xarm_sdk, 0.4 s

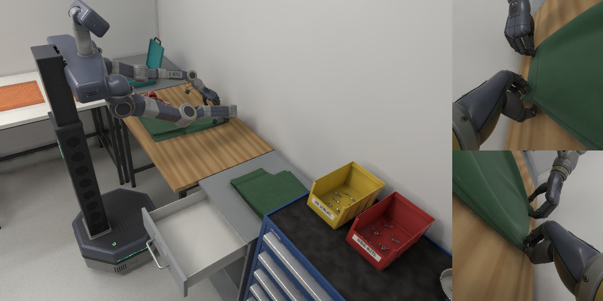R 734 -91 817, 45 14 -88, 6 98 19, 0, tips 15 49 120, 22 59 126, 5 49 122, -13 50 122, -28 52 109. L 722 73 819, 25 -1 -97, -46 88 -13, 40, tips 14 -20 124, 21 -74 125, 4 -74 125, -12 -72 122, -28 -74 110. Base. Camera -215 -1338 1857, 47 61 -63, 83 -56 8
right.set_servo_cartesian([733.9, -90.8, 816.9, 168.0, 25.9, 171.1])
right.set_gripper_position(0)
right.move_thumb(15.4, 48.8, 120.1)
right.move_index(21.6, 59.1, 126.3)
right.move_middle(5.0, 48.6, 121.6)
right.move_ring(-12.5, 49.6, 121.8)
right.move_little(-27.9, 51.6, 109.4)
left.set_servo_cartesian([722.1, 73.3, 818.7, -172.2, 12.3, -150.6])
left.set_gripper_position(351)
left.move_thumb(14.5, -19.7, 124.2)
left.move_index(21.3, -74.3, 125.0)
left.move_middle(3.8, -74.3, 125.0)
left.move_ring(-12.5, -72.4, 121.7)
left.move_little(-27.6, -74.4, 109.6)
base.move(0.0, 0.0, 0.0)

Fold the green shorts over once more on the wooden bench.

right.set_servo_cartesian([734.6, -90.7, 815.2, 168.1, 25.9, 171.2])
right.move_thumb(20.5, 76.0, 103.0)
right.move_index(19.3, 32.3, 114.2)
right.move_middle(4.7, 45.6, 119.9)
right.move_ring(-12.5, 49.9, 121.8)
right.move_little(-27.7, 52.0, 109.4)
left.set_servo_cartesian([724.3, 70.3, 814.0, -170.9, 12.1, -150.6])
left.set_gripper_position(4)
left.move_thumb(17.5, -48.3, 117.3)
left.move_index(20.4, -59.4, 122.7)
left.move_middle(3.8, -65.3, 123.6)
left.move_ring(-12.5, -67.0, 121.6)
left.move_little(-27.6, -69.1, 109.6)
